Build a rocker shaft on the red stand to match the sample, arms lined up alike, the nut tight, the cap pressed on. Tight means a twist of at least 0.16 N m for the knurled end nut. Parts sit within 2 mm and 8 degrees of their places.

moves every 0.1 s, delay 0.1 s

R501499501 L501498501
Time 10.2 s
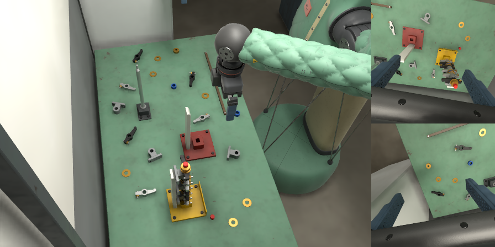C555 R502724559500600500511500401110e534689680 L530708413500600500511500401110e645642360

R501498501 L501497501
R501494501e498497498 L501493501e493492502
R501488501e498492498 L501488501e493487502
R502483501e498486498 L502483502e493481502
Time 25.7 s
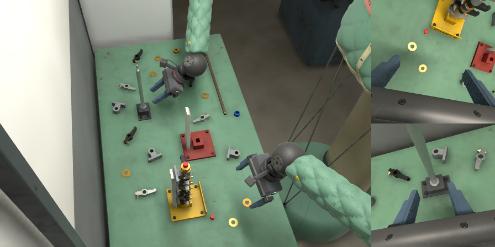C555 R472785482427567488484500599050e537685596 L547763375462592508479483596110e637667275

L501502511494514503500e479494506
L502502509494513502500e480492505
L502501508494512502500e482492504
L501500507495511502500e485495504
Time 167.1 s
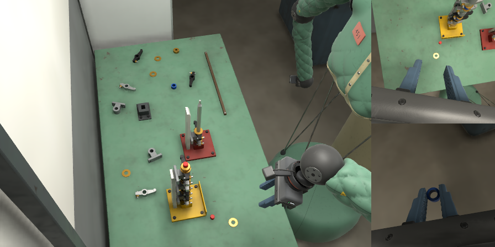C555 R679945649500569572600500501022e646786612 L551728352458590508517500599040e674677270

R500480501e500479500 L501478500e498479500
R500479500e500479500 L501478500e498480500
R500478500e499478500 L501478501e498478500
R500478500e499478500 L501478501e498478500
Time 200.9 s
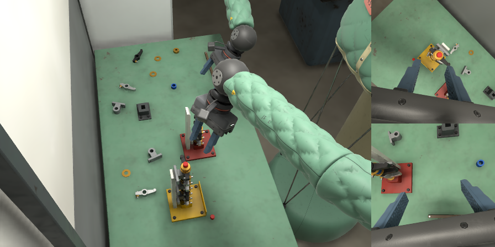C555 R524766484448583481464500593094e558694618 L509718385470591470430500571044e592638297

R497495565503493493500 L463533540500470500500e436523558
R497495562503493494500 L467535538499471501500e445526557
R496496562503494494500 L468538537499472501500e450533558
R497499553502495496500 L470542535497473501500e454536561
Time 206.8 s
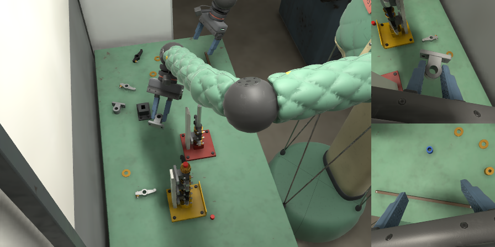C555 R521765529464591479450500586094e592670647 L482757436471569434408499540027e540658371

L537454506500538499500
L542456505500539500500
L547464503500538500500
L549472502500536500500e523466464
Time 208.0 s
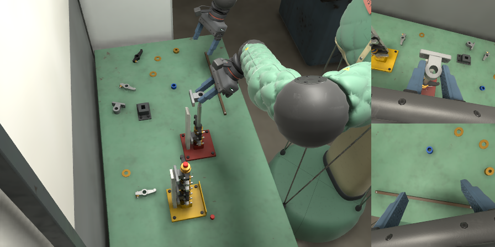C555 R521765529464591479450500586094e592670647 L513734439429570487482500598027e556624341

L501504500
L501510500
L501513499
L501514499
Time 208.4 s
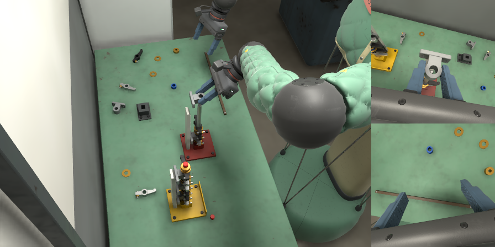C555 R521765529464591479450500586094e592670647 L513736439430570487482500598027e555626342

L501515499
L502515499
L502514499
L502513499
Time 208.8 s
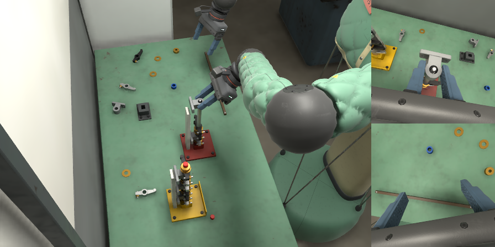C555 R521765529464591479450500586094e592670647 L513744439429570487482500598027e553632343

L502513499
L501513500
L501516500e497525499
L502521499e499537494
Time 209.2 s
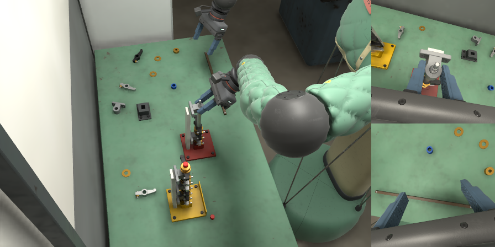C555 R521765529464591479450500586094e592670647 L513750439430570487482500598027e552639343

L502528498e499540495
L502533499
Re497503498 L502531500e499538500
L501525500e503540495
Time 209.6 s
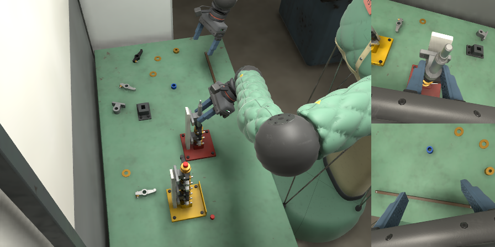C555 R521765529464591479450500586094e592671647 L513762439429570487482500598027e551650342

L502519499e504532494
L502513499e501519500
L502507499e499509503
L502504500500500500513
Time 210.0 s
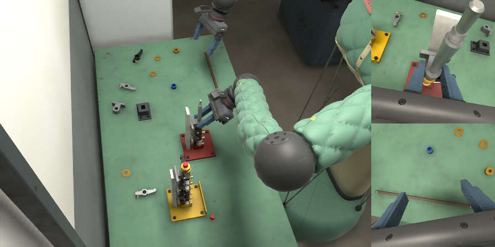C555 R521765529464591479450500586094e592671647 L513770439429570487482500598027e552663340

hold
hold
hold
hold
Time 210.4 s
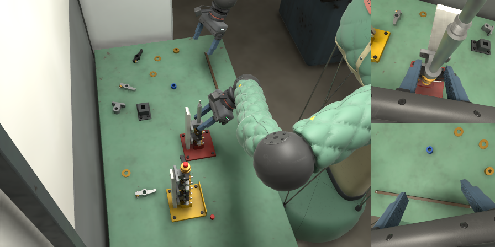C555 R521765529464591479450500586094e592671647 L513770439429570487482500598040e552663340

hold
R494499498500506499496 L508491500
R484500498501513497500e478506488 L517482502
R473503497502523494500e464510479 L525471503501500499500
R464506496503531492500e455514472 L529463503501500496500
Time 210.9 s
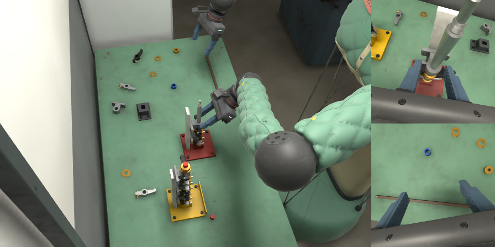C555 R517766529464592484461501592090e585672644 L518766439430570487482500598040e553660339

R456510495502539491500e449517465 L527454498502500492500
R452512494501543490500e450520462 L522449492502500488500
R451513493500545489500e452523459 L514445483503501484500
R452515491498546489500e456521459 L507444474503503482500
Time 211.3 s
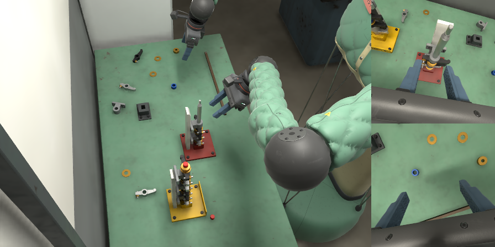C555 R501770528472596501508501600090e571678634 L527750439437577489482500598040e556649334

R454516490496545491500 L502450463503505484500
R453517489495546492500 L499455453502506486500
R455519488494546493500 L501464445501506491500
R455520487493545495500 L503474441501506496500
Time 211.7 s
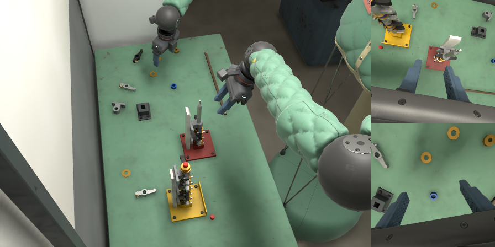C555 R478779524493599508573500568090e553688615 L528728422457590495490500599040e580626309

R454522486493545497500e476525461 L509484438500507499500
R455523485494545499500e476523459 L514493438500507500500
R455525484497545500500 L519502439500507500500
R457526483499543501500 L523510440500506500500e567518463
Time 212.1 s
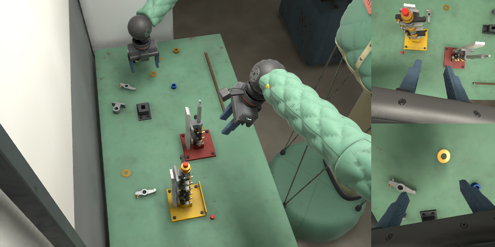C555 R459789518501600500600499509090e544697601 L531723397458591500500500600040e609628288

R463525484500538501500 L525519442500506500500e566522468
R471523487500532502500 L527525446500506500500e564527473
R483516493500521502500 L529532452500506500500e558529479
R492508497500512501500 L529539458500505500500e550527484
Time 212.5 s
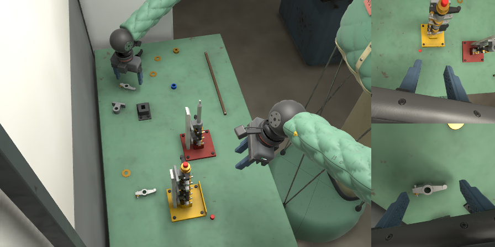C555 R444799512501600500591499458090e539705587 L541732373458591504509499600040e639639275

R498502501500505501500 L526545466499505500500
L523549473499504500500
L516549481499503500500
L510543489500502500500
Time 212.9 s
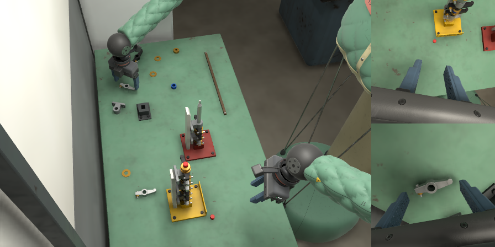C555 R443801512500600500588500452090e539705586 L551751359459591507515500599040e652649272

L505534495
L503524498e489513501
L502512501e492509500
hold
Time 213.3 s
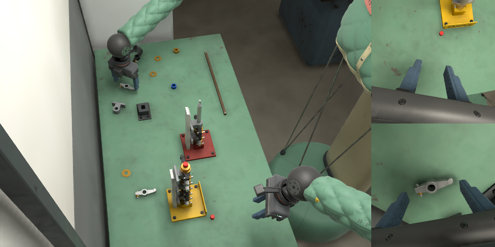C555 R443801511500600500588500452090e538705586 L553764356459591507517500599040e651653272

hold
R501498501 L501498501
hold
hold
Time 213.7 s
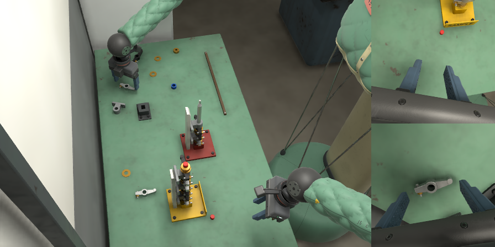C555 R443801511500600500588500452090e539705586 L553765357459591507517500599040e651654272

R500499501 L500499502
R500499502 L500499503
hold
L501498502
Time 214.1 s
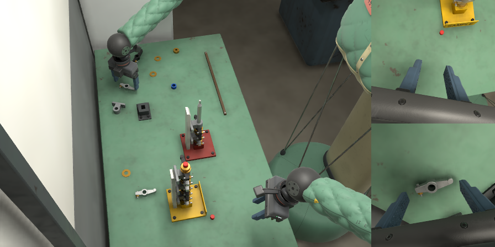C555 R443801512500600500588500452090e539705586 L553766357459591507517500599040e651654272

hold
hold
R502502501500499500500
R503506501500498500500
R503508501
